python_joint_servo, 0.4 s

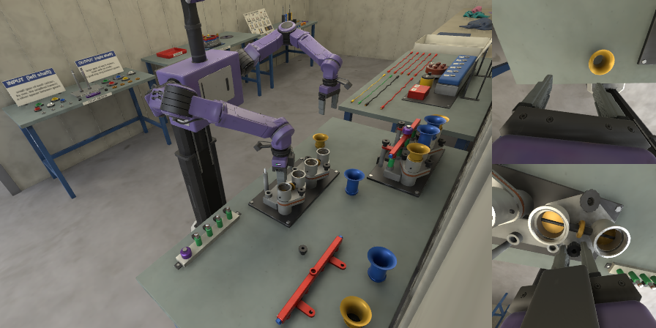R joints 113 26 48 94 -49 -70 53, 520 -128 110, 1 0 -100, 36 -93 0, 27. L joints 140 67 30 107 78 87 -13, 467 380 169, 0 0 -100, -27 -96 0, 78. Torso joints 813. Base. Camera 953 -807 781, -54 60 -59, 79 61 -10
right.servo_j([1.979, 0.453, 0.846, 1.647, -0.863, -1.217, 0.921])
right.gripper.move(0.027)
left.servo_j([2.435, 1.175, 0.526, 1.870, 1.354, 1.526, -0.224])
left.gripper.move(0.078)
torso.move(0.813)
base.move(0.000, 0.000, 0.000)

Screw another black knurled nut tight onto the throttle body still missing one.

right.servo_j([2.055, 0.382, 0.728, 1.643, -0.766, -1.110, 1.530])
right.gripper.move(0.000)
left.servo_j([2.433, 1.172, 0.528, 1.867, 1.358, 1.526, -0.225])
